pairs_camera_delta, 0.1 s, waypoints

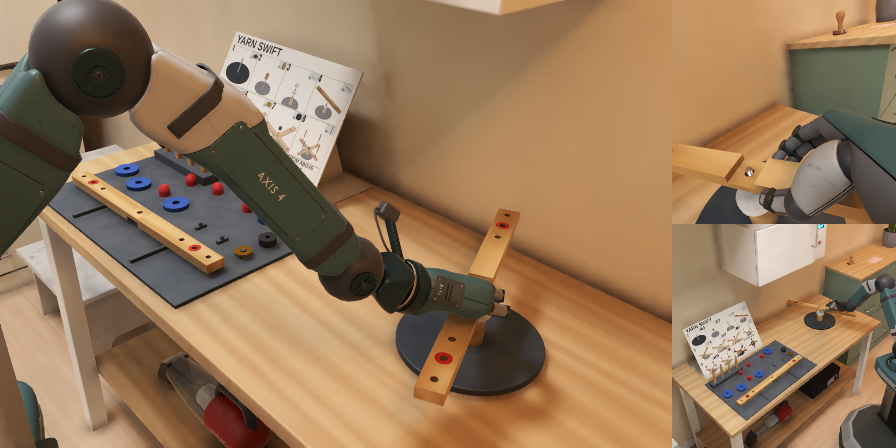R 185 104 928, 29 22 93, 92 20 -33, 30, tips 15 25 124, 23 70 125, 7 70 125. Base. Camera 655, 1 -87 -49

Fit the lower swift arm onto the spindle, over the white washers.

position x=+0 y=+2 z=+0 rotation rx=+0.1 ry=+0.2 rz=-0.1 grip=-14 thumb thumb_x=+3 thumb_y=+28 thumb_z=-10 index index_x=-1 index_y=-15 index_z=-4 middle middle_x=-1 middle_y=-14 middle_z=-5 | base forward=+0 left=+0 turn_left=+0.1
